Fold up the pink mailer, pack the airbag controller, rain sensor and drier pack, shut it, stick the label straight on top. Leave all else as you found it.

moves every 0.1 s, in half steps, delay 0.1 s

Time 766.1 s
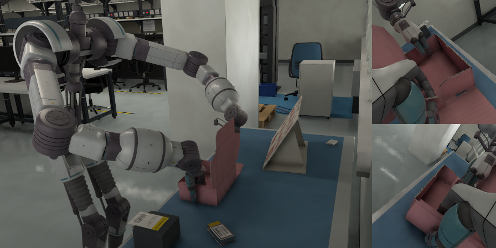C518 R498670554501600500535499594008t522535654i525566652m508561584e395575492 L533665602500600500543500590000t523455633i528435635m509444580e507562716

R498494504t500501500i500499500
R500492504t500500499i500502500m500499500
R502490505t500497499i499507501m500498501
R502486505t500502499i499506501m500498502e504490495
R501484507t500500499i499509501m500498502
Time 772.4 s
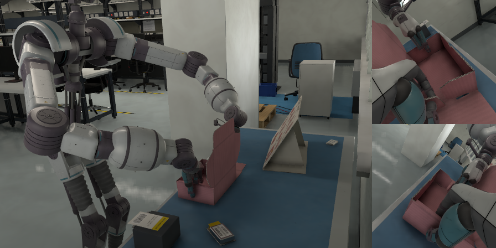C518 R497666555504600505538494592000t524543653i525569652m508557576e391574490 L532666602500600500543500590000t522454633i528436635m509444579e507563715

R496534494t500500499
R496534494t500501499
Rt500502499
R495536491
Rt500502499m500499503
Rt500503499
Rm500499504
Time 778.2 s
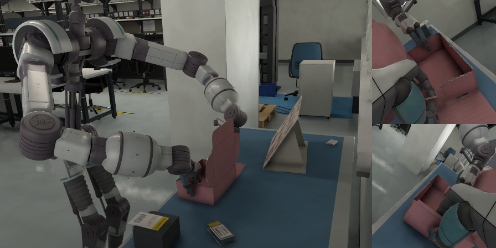C518 R496665554507599515537483591000t523547651i524573653m509558578e386577490 L532666602500600500543500590000t522454632i529436635m509444578e507563716

R500542496t500507498
R500544496
R500546496
R500548496
hold
hold
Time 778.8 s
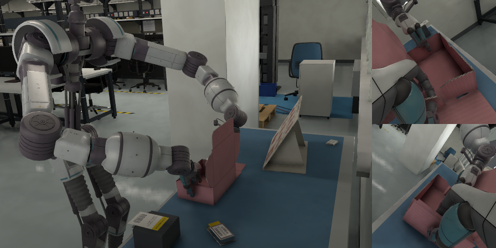C518 R496666555509599515537483591000t523546652i525571653m509558577e386578490 L532666602500600500543500590000t522454632i529436635m509444578e507563715

hold
R495546496502504505500t499505499i500498499m500499501
R492546499t500501500i500499500m500500501
R492546499504504506500t500500499i500501500
Rt500501499
hold
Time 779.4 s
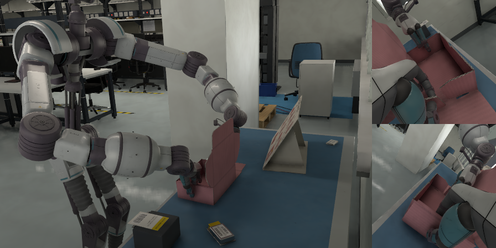C518 R496666555509598515539483590002t523542652i525572653m509557575e386578490 L532666602500600500543500590000t522454632i529436635m509444578e507563716

Ri500499500 L502510501
Rt500503500m500500503
R491544494
Rm500499504
Rt500504499
Rm500499505
R493540495t499499500i499504502m500497518
R493534497i499502502
R494528498t499498501i500500502e501504503
R497526503i500496500
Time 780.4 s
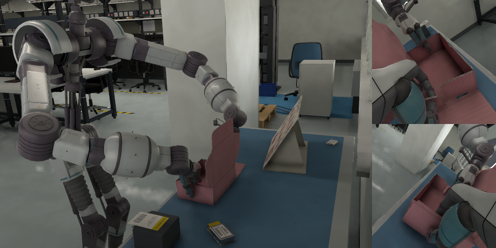C518 R495665554509598516539482590001t522542653i524574655m509553582e384577489 L532666602500600500543500590000t522454632i529436635m509444578e507563716

R498524506500500504500t500504499i501495498m499502510
R500522506t501516495i503484494m500502506 L504506502
R500522506t503525491i505475489m500503502 L504504502t502492497i501508495
Rt503524490i505473488m500502499 L502502501t500500499i500501500
Rt502522491m500501498 L503498499t500501500i500499500
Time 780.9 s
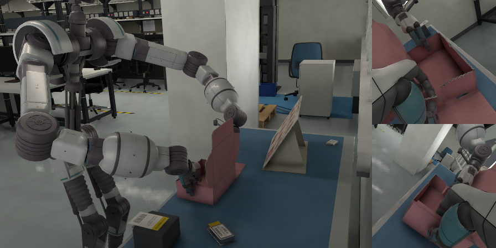C518 R495665554509598516540481590000t522547651i525572654m509553584e384577488 L532666602500600500543500590000t522454633i529436635m509444578e507563716

Rm500501498 L502492501
Rm500501498 L500488500t500501500i500499500m500500499
Rm500501498 L500486500i500499500
L490490503t500505500i499494499m500500501
L478498511501502503500t501510500i498488500m500501507
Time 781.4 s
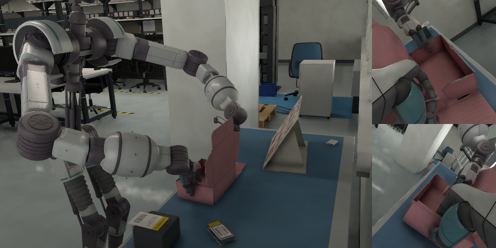C518 R496665554508598516540482590000t522548651i524571654m509556580e385576489 L532662602500600500543500590000t522457633i529434635m509444578e507560718

L466506519501506503500t502511502i498486500m500502509e496494520
L463508522t501507501m500502509
L464508520500506500500t501501500i499496500m500500507
L465508518500506500500i499499500m500499505
L472508515t501496499i500504500m500499504
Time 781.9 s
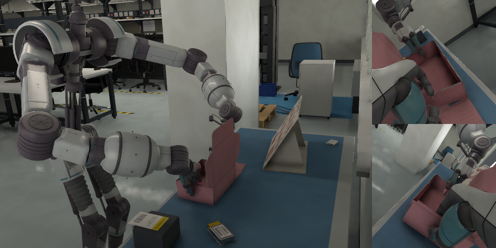C518 R496665554508598516540483590000t522548651i524571654m509556579e385576489 L524662607500600500546500589013t524466634i526420635m509446590e506559723

L485508509t500495500
L495510502i500505500
Lt500497500i501505500
Lt500498500i500505500
Lt500498500i500505500
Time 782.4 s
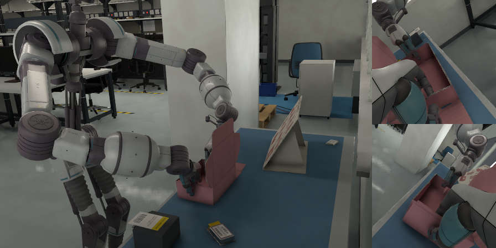C518 R496665554508598516540483590000t522548651i524571654m509556579e385576489 L521663608500600500547500588005t524461633i527426635m509446593e506560724

Lt500497500i500505500
Lt500496500i501505500
Lt500495500i501505500
Lt500495500
L503506499t500496500
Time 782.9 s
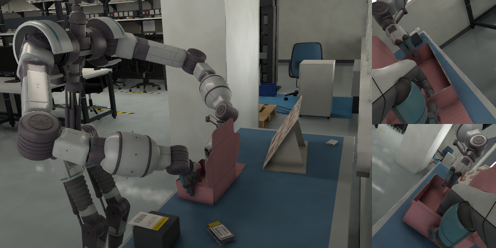C518 R496665554508598516540483590000t522548651i524571654m509556579e385576489 L521663608500600500547500588000t524456634i528433635m509445593e506560724

L503510499t500500499
L505516498t501495497i501506497m500500498
L505520498t502489494i502512493m500501496
L505520498t502484492i503515491
L503518499m500500496
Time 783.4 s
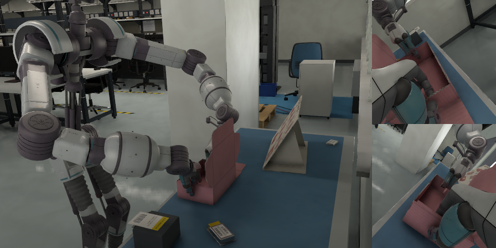C518 R496665554508598516540483590000t522548651i524571654m509556579e385576489 L522665608500600500547500588000t524454632i528435635m509446591e505561723

R497522503 L502516501m500500496
R497526503 Lm500500496
R497532501 Lm500500496
R497538501 Lm500500496
R497542501
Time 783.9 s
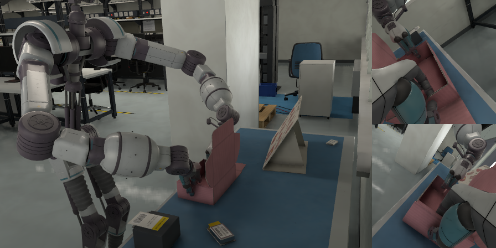C518 R496665554508598516540482590000t522548651i524571654m509556579e385577489 L522666607500600500547500588000t524454632i528435634m509446584e505562723

R497544501 Lm500500496
hold
hold
Lm500498498
hold
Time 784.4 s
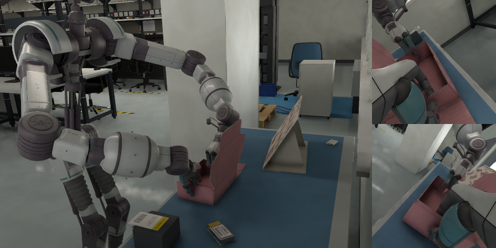C518 R496665555508598516540482590000t522548651i524571654m509557578e385577489 L522666607500600500547500588000t524454632i528435634m509444578e505562722

hold
R497534501t501511497i502487496
R497522503t499500500i500499500m500500501
R498514504504498502500t500499500i500501500
R498506504507498499500
R500500504512500496500t501500500m500500501
R500496504515500495500i500500499
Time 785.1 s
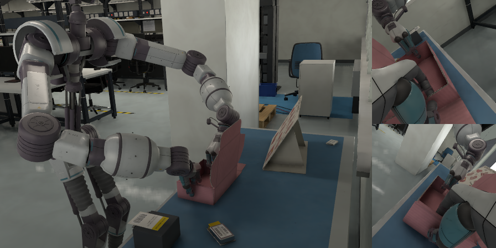C518 R495665555508598518539480590000t521545651i524573654m509557579e384579489 L522666607500600500547500588000t524454632i528435634m509444578e505562723

R502496505513500494500t501501499
R503500503510500496500i500501500
R503508503t501504498
R501516503e502506505
R501520503t501505498e505504504
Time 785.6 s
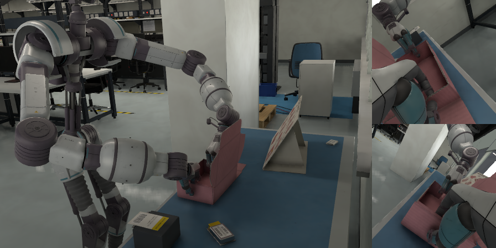C518 R495664556512596526538471588003t522542651i524573654m509557579e382582490 L523666607500600500547500588000t524454632i528435634m509444578e505562723

R502522501t501505499 Le502498494
R500526500t501505499
R500528500t500506499
R500528500 L499514502
Rt500506499m500498501
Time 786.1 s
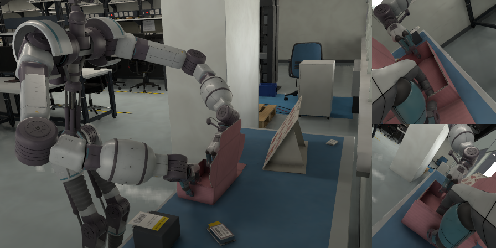C518 R496665556513596526538471588002t523544651i524573654m509558578e382582491 L523666607500600500547500588000t523454632i528435635m509444578e506561722

hold
Rt500506499
Rm500497500
Rt500507498
Rt499507498
R500530500m500497500
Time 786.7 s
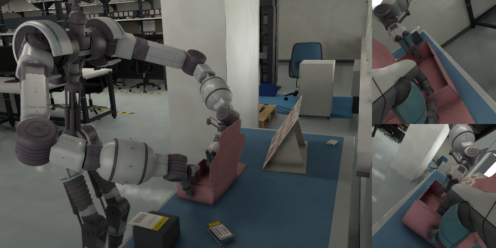C518 R496665556513596526538472588001t523544651i524573654m509558578e382582491 L523666607500600500547500588000t523454632i528435635m509444578e506561722

R500534500t499508498
hold
R500536500m500497501
R500528500t498503498i499504500m500496502 L499508502
R500518500t498500500i499506501m500493507 L497498503
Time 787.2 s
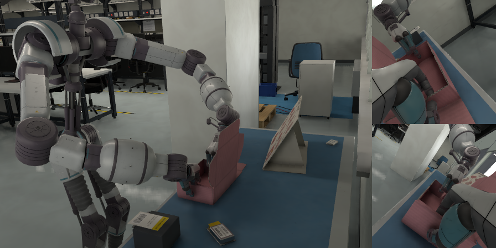C518 R496666556513596525538472588001t523544651i524573654m509557578e382582491 L523666607500600500547500588000t523454632i528435635m509444578e506561722

R499506502t498497501i499506501m500492511 L497492503t502492497i502508496
R500494500501500503500t498496502i500504501m500497512 L498488504t501500500i500500499
R497486501493500506500t498495501i500503500m500499512 L499488502500500500500t500501500
R494476509484500508500t500495501m500500510e519454484 L500486500t499502499i499499499
R494466510476500512500t501496501m500501506 L498476499t500499500i500501500
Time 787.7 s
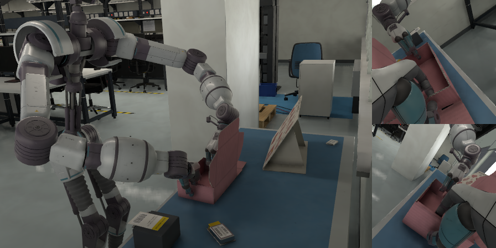C518 R495662556510597521539477589008t520538653i524581655m509550594e383578488 L522663608500600500547500588000t523455633i528434635m509444578e506560724

R495460507473500513500m500502502 L499454502t500499500i500501500
R497456503476500512500 L499438502t500503500i499497500e506464513
R497454501481500510500m499502499 L500432500t501508500i499490500m500501504e507460514
R503462514486502507500 L506448511t501514500i498484499m500502509
R517478537489504506500m500501499 L516476530498500504500t501513500i498485500m500502509
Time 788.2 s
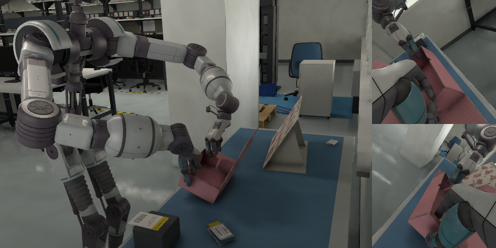C518 R494651556502600502541497591012t521535654i523582655m508553595e389564485 L523648608500600500547500588007t524462633i527425635m509445582e507551728

R532502558491506507500m500501499 L536498560496500505500t500511500i498488500m500501509
R541532570491508507500m500501499e572508536 L553506586491500507500t500510502i499490501m499500506e471508555
R534566561492506503500m500501499e561524540 L566508602489500506500t499509506i499491501e470506559
R520588536496504500500m500501499e539538537 L568506605489500506500t499506504m500499502e470508553
R506594513e516546530 L554524591493500506500t500502501e477516536
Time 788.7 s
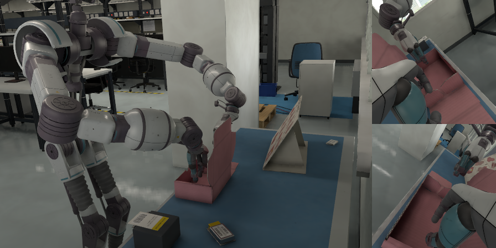C518 R502660570497600495545506589012t521535654i523582655m508554594e404568492 L536647628496600492547509588031t523478637i525408636m508446592e500552741

R497576501m500500499 L538548567496500505500t501499497m500500501e484526513
R498548499 L522568537497500503500e494534493
R498532499 L510572517
R500520500 L502556505
R498514499i499501501 L500528500
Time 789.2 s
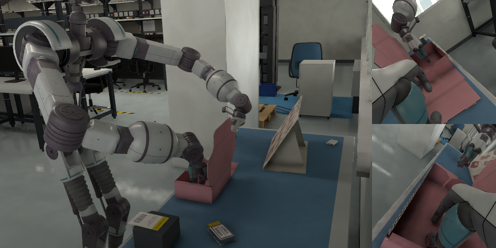C518 R502671570498600496545505589012t521535654i524580654m509554593e404573495 L541660638493599489547513587030t524477634i524407636m508446593e498558742

Ri499502501
Ri499503501
Ri499504501
Ri499505501
hold
Ri499506502
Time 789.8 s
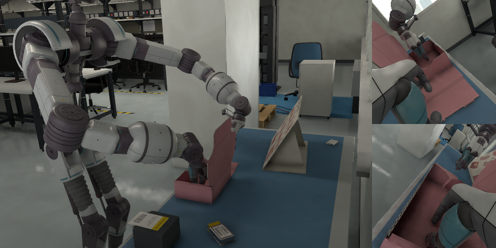C518 R502671570498600496545504589011t521535654i523579654m509554593e404574495 L541662638494599489547512587030t524477634i524407636m508446593e498560741

L503500499
Ri498507502
hold
Ri498508501
hold
Ri498509501 L500504500
R499518497 L485518505500496500500
R499520497i498509502 L468536511500492500500
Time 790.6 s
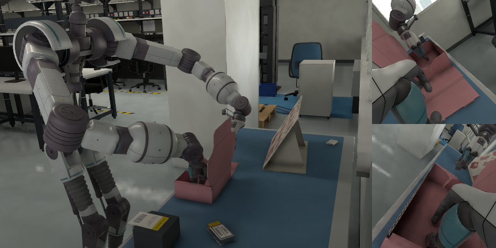C518 R502671570498600497545504589011t521535654i523579654m509554593e404574495 L541662638494599489546512588030t524477634i524407636m508446593e498561741

R499522497i498510502 L457550515500490500500
L462550513500490500500
Ri498511502 L477542508e491510507
Ri498512502 L493532501
L503520497
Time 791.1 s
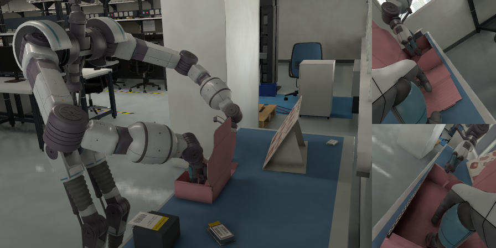C518 R502671570498600497545503589011t521535654i523579654m509554593e404574496 L533673640495599489541512591030t524477634i525407636m508446593e494564745

Ri498513502 L501518498
L503510499
Ri497514502
hold
hold
Ri497514503 L502506496
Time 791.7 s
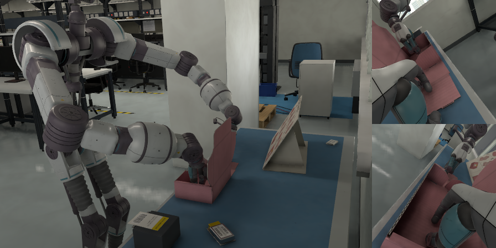C518 R502671570499600497545503589011t521535654i523579654m509554593e404574496 L533674640495599490541511591030t524476633i525407636m508446593e494564744

Ri497515503 L501504492t499501501
L499502487
Ri497516502 L498504484
L497504486t500500501
Ri497517502 L498504488
